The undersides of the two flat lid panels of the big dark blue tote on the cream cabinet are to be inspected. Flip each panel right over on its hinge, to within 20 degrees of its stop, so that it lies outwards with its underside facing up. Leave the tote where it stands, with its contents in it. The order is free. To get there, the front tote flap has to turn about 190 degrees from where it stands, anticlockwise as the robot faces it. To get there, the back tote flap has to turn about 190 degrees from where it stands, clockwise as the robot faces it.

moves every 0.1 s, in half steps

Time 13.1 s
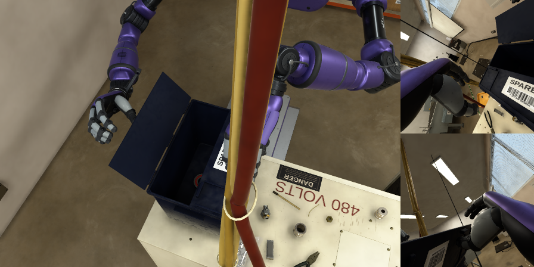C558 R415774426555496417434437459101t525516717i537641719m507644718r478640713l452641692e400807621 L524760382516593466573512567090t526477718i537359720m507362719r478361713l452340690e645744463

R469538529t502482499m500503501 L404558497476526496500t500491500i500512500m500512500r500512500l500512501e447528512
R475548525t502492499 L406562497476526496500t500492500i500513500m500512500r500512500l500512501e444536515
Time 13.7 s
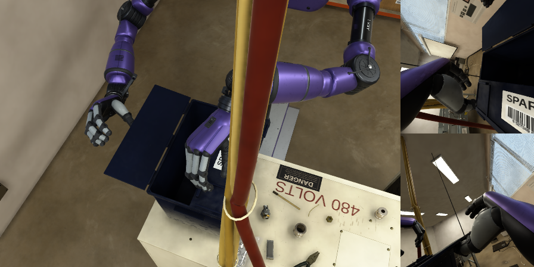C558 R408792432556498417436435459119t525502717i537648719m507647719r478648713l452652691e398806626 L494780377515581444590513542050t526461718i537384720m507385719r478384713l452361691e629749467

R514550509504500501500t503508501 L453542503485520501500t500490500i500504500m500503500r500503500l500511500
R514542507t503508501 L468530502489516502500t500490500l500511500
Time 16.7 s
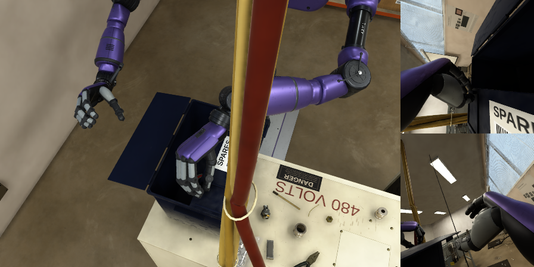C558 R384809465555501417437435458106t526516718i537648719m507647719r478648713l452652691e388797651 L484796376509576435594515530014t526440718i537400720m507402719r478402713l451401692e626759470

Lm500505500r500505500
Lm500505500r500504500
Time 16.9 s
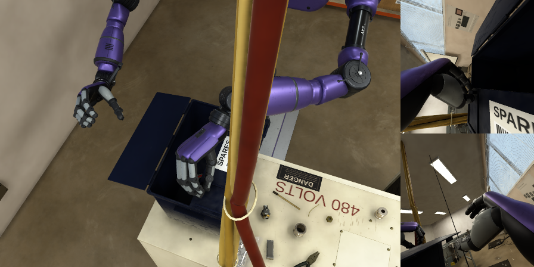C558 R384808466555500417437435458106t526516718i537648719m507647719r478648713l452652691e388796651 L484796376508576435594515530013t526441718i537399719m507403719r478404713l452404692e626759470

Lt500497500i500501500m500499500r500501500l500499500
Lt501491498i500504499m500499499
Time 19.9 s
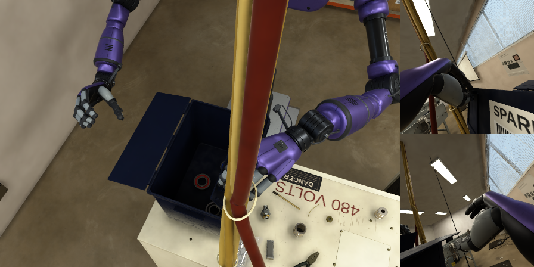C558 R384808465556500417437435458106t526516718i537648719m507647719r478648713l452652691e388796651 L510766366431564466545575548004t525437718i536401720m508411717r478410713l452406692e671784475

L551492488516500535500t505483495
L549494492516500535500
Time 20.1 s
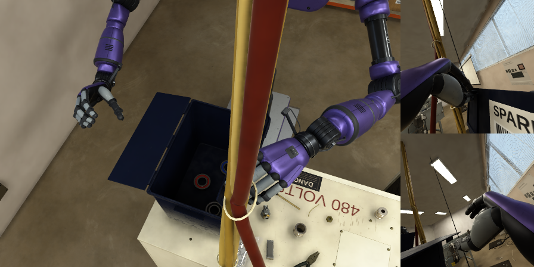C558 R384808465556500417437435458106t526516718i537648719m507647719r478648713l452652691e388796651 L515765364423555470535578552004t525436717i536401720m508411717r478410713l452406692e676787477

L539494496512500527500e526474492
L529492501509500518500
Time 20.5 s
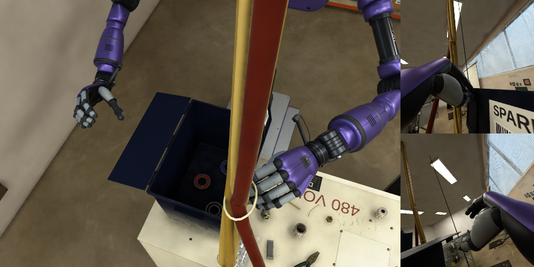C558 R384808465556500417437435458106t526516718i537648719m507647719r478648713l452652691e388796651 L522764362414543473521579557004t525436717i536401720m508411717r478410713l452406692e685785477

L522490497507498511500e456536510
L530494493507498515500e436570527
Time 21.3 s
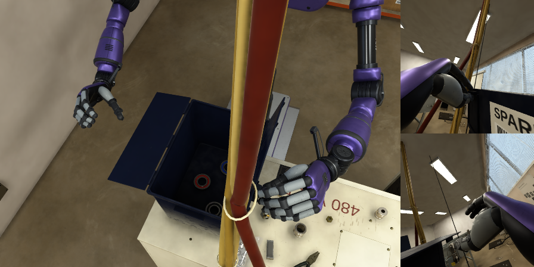C558 R384808465556500417437435458106t526516718i537648719m507647719r478648713l452652691e388796651 L537767355404514477495572569009t524441718i537401720m508410717r478409713l452405691e665815495

L537530490512498532500t501502499i500494500m500494500r500494500l500494500
L536528489511498525500t502511499i500488500m500483501r501489499l501487499
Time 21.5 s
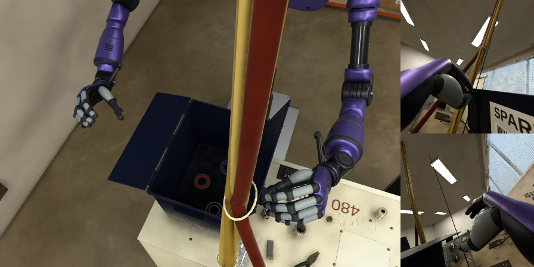C558 R384808465556500417437435458106t526516718i537648719m507647719r478648713l452652691e388796651 L541770354403504478486568572013t524442717i537398719m508407717r478405713l452402691e657821501

L535522491509498518500t502522500i500482500m500478502r501482500l501482500
L539516492506498513500t502526500i500480500m500472502r500477500l500473500
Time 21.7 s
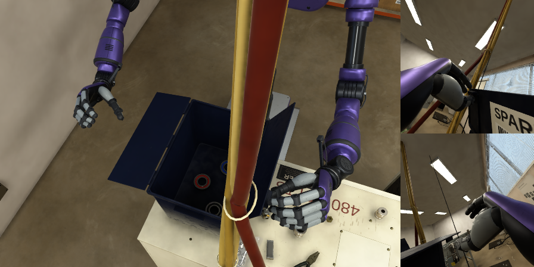C558 R384809465556500417437435458106t526516718i537648719m507647719r478648713l452652691e388796651 L545772352403498477481565574035t526452717i537388719m508393718r479396712l453391691e653823503

L545512492t501524500i500477500m500472501r499473501l500478501
L549512492t501527500i500474500m500472501r499469500l501476500
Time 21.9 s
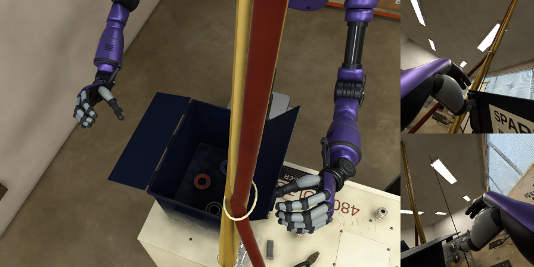C558 R384808465556500417437435458106t526516718i537648719m507647719r478648713l452652691e388796651 L549773351403495477479564574068t526469717i537374719m507375719r479379713l452373692e653824504

L554516491t501527499i500478500m500478500r500479501l500479500
L553526495501500498500t502522499m500487500r500483500e505482479
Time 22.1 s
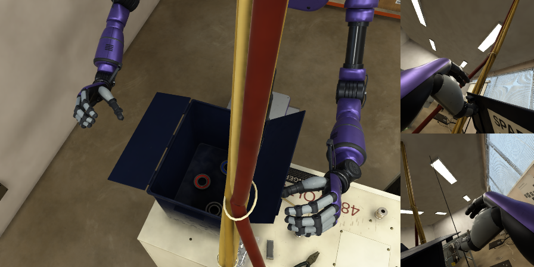C558 R384808465556500417437435458106t526516718i537648719m507647719r478648713l452652691e388796651 L555775350403496477479564574103t525486717i537357720m507358719r478360713l453359692e655824504

L545540498501500498500t502513499l499491499e499486483
L535550502499500497500t502504499l499495499
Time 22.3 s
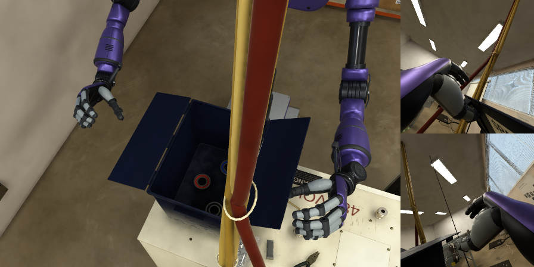C558 R384808465556500417437435458106t526516718i537648719m507647719r478648713l452652691e388796651 L560779349403497476480564574118t525497716i537353719m507353719r478353713l452352692e658825505

L525558507t502499500
L518560510501500498500t502495501l500498500
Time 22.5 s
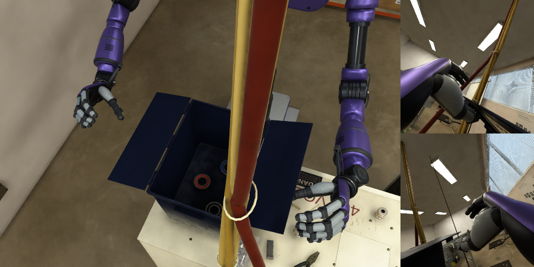C558 R384808465556500417437435458106t526516718i537648719m507647719r478648713l452652691e388796651 L563785349403497477480565574119t525498716i537353719m507353719r478352713l452349691e658826506

L509562511t502493501
L504556512501500498500t503492501
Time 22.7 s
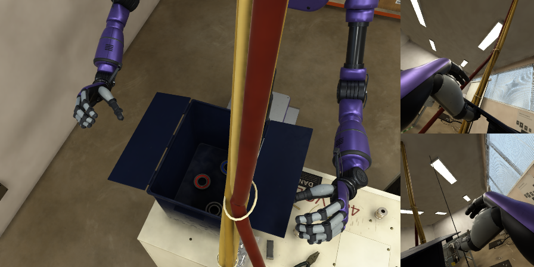C558 R384809465556500417437435458106t526516718i537648719m507647719r478648713l452652691e388796651 L564791350403498476481565574117t525496717i537353719m507353719r478352713l452348691e657827508

L500548513t503492501
L496540511t503493501e480482478
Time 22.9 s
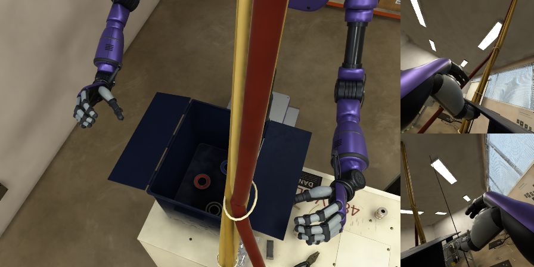C558 R384808465556500417437435458106t526516718i537648719m507647719r478648713l452652691e388796651 L564798351403498476481566573111t526490717i537352719m507353719r478352713l452348691e655828509

L494532511t502494501e484478473
L497526508501502498500e480476472
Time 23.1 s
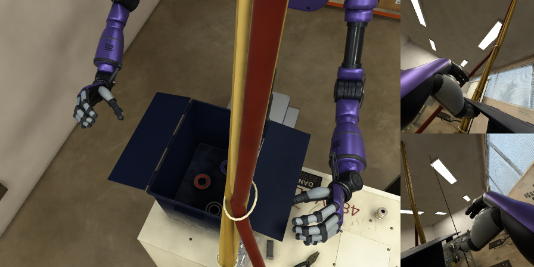C558 R384809465556500417437435458106t526516718i537648719m507647719r478648713l452652691e388796651 L563802352403498476481565573107t527486718i537352719m507353719r478352713l452348691e655829510

L502524505e479474469
L511526499
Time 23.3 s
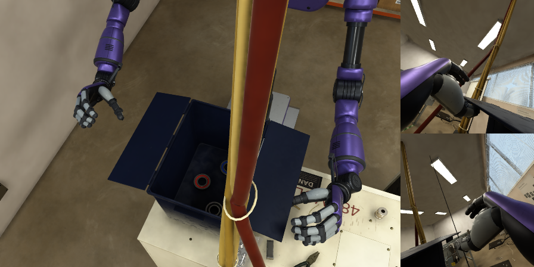C558 R384809465556500417437435458106t526516718i537648719m507647719r478648713l452652691e388796651 L563805352403498477481566573106t528484718i537352719m507353719r478352713l452348691e654829510

L530530500t499499500
L551530500
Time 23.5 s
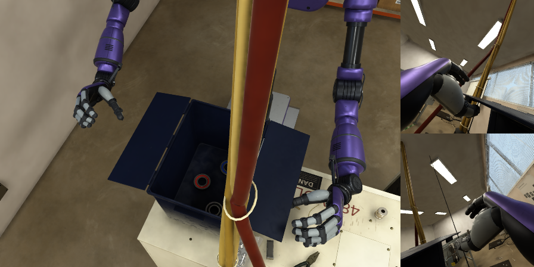C558 R383809466556500417437435458106t526516718i537648719m507647719r478648713l452652691e388796651 L565808352403499477482566573105t528484718i537352719m507353719r478352713l452348691e654829510

L576524505
L595512511
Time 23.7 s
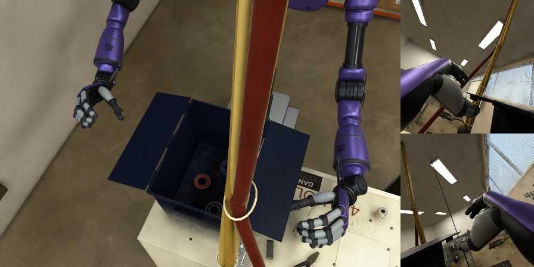C558 R384809465556500417437435458106t526516718i537648719m507647719r478648713l452652691e388796651 L573812352403499477482565573105t527484718i537353719m507353719r478352713l452348691e658830511

R502496505 L606498517
L609490520e560490491
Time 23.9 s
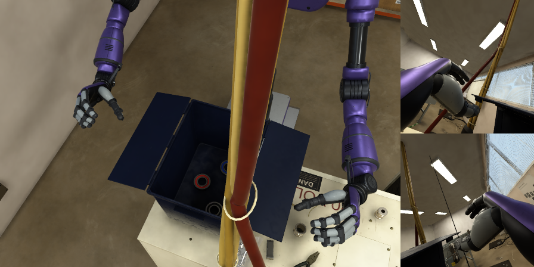C558 R384808465556499417437435458106t526516718i537648719m507647719r478648713l452652691e388796651 L583812354403499477482565574105t527484718i537353719m507353719r478352713l452348691e665831513

L602482522e558488490
L590482520
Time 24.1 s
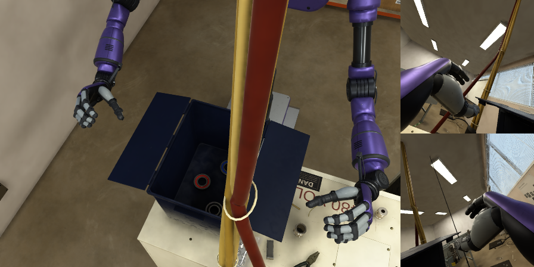C558 R384808466556500417437435458106t526516718i537648719m507647719r478648713l452652691e388796651 L594811356403500476482565574105t527484718i537352719m507353719r478352713l452348691e674833516

L564484516
L541488510
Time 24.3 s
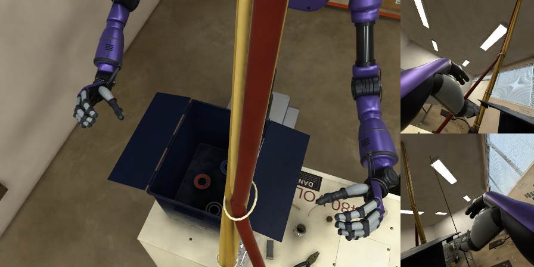C558 R384808466556500417437435458106t526516718i537648719m507647719r478648713l452652691e388796651 L602809358403500476482565574105t527484718i537352719m507353719r478352713l452348691e679833518

L518492504
hold
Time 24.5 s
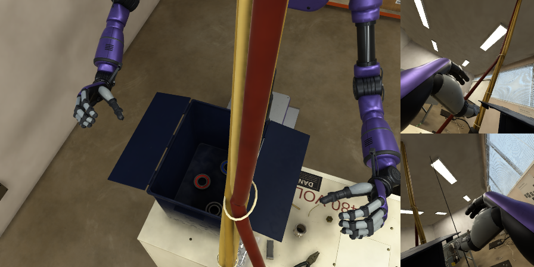C558 R384808466556500417437435458106t526516718i537648719m507647719r478648713l452652691e388796651 L604808358403500477482565574105t527484718i537352719m507353719r478352713l452348691e680833518

hold
hold
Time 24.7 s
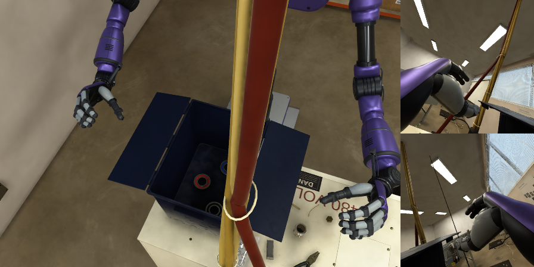C558 R384808465556500417437435458106t526516718i537648719m507647719r478648713l452652691e388796651 L604808358403499477482565574105t527484718i537352719m507353719r478352713l452348691e680833518

hold
hold
hold
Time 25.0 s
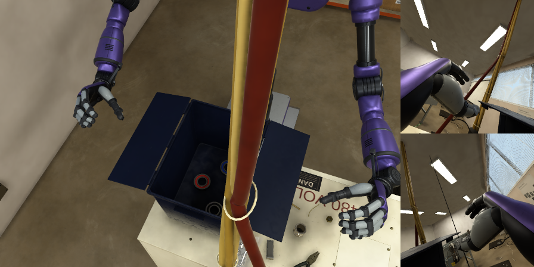C558 R384808466556500417437435458106t526516718i537648719m507647719r478648713l452652691e388796651 L604808358403499477482565574105t527484718i537352719m507353719r478352713l452348691e679833518

L504496501
hold
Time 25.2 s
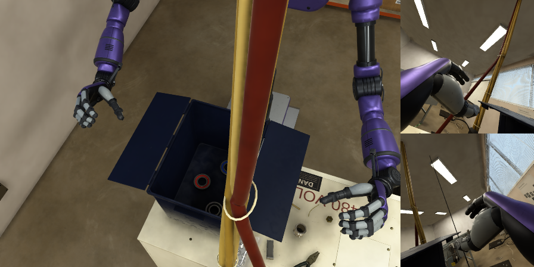C558 R384808466556500417437435458106t526516718i537648719m507647719r478648713l452652691e388796651 L604808358403499477482565574105t527484718i537352719m507353719r478352713l452348691e680833518

hold
hold
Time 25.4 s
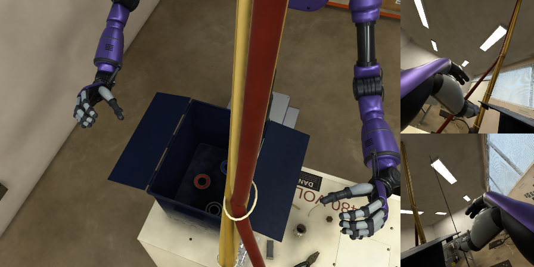C558 R384808466556500417437435458106t526516718i537648719m507647719r478648713l452652691e388796651 L604808358403499477482565574105t527484718i537352719m507353719r478352713l452348691e680833517

hold
hold
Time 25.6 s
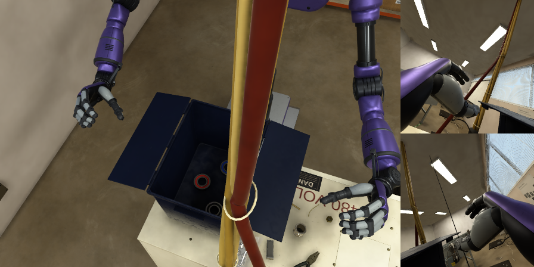C558 R384808465556500417437435458106t526516718i537648719m507647719r478648713l452652691e388796651 L604808358403499477482565574105t527484718i537352719m507353719r478352713l452348691e680833517

hold
hold
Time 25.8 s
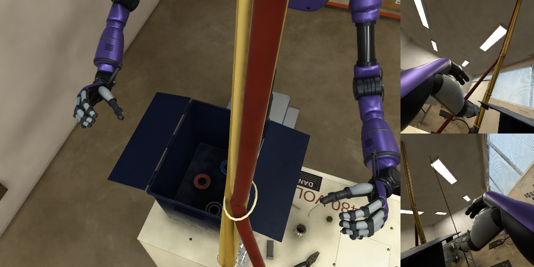C558 R384808465556500417437435458106t526516718i537648719m507647719r478648713l452652691e388796651 L604808358403499477482565574105t527484718i537352719m507353719r478352713l452348691e680833517

hold
hold
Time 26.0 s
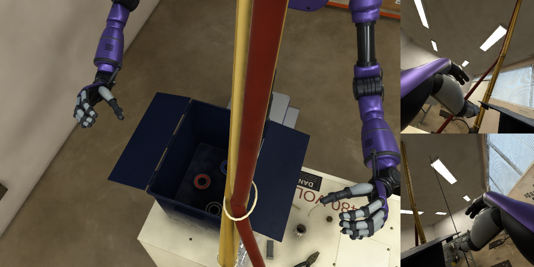C558 R384808465556500417437435458106t526516718i537648719m507647719r478648713l452652691e388796651 L604808358403499477482565574105t527484718i537352719m507353719r478352713l452348691e680833517

done
